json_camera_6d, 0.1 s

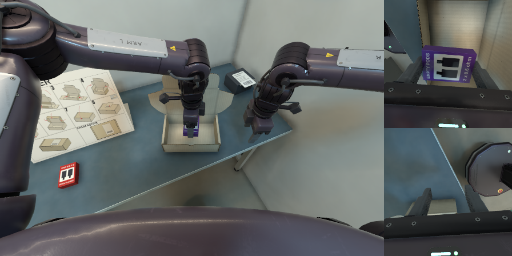R 214 15 570, 0 55 83, 0 83 -55, 60. L -2 -12 598, -1 56 83, 7 -82 56, 84. Base. Head 0 56. Camera 1419, 0 -55 -83
{"right": {"position": [0.214, 0.015, 0.570], "rotation": [1.000, 0.000, 0.006, 0.003, 0.833, -0.553], "gripper": 0.060}, "left": {"position": [-0.002, -0.012, 0.598], "rotation": [-0.998, -0.061, 0.031, 0.068, -0.824, 0.562], "gripper": 0.084}, "base": [0.000, 0.000, 0.000], "head": [-0.001, 0.979]}

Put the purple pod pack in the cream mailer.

{"right": {"position": [0.214, 0.016, 0.570], "rotation": [1.000, -0.001, 0.005, 0.003, 0.833, -0.554], "gripper": 0.060}, "left": {"position": [0.045, -0.012, 0.629], "rotation": [-1.000, -0.007, 0.003, 0.007, -0.831, 0.557], "gripper": 0.078}, "base": [0.000, 0.000, 0.000], "head": [-0.002, 0.979]}
